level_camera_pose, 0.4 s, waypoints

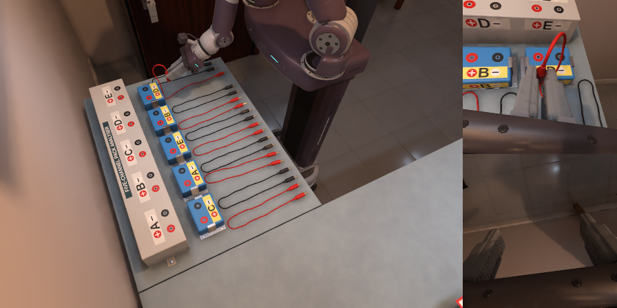R -332 744 1182, 0 100 0, 44 0 -90, 94. L -205 735 803, -79 58 -20, -23 1 97, 11. Base. Camera 870, 0 84 54, 100 0 0
R417686545500600500544500410094 L449684451421558480477501597011 B500500500

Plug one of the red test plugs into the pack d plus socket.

L431686447421558480477501597000
